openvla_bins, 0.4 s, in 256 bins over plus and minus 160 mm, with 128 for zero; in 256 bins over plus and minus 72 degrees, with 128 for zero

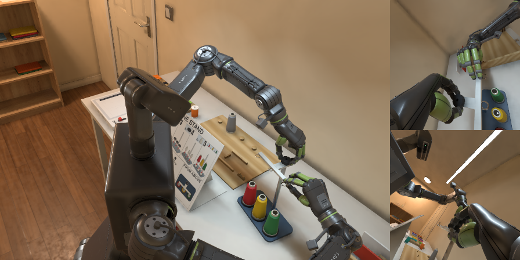R 299 166 1021, -47 -24 85, -14 -93 -34, 4, tips 16 35 125, 25 55 126, 6 54 125, -10 43 56, -22 42 51. L 308 95 1081, -2 79 61, -87 -31 37, 21, tips 15 -26 124, 24 -64 125, 6 -61 125, -10 -40 62, -20 -39 56. Base. Camera 1008, 2 -79 -61

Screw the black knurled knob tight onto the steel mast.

128 128 128 128 128 128 0 128 128 128 128 128 128 128 128 128 128 128 128 128 128 128 128 128 128 127 154 148 15 127 123 126 128 130 127 128 130 127 128 128 125 128 128 126 128 128 128
